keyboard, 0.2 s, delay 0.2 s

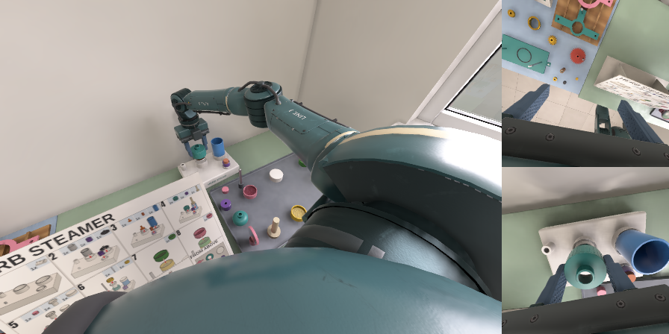R -218 445 532, 0 100 0, 78 0 63, 57. L -547 142 -32, 0 100 0, 73 0 68, 110. Base. Head -43 46. Camera 576, 0 72 70, 100 0 0

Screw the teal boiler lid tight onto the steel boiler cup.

R> x9
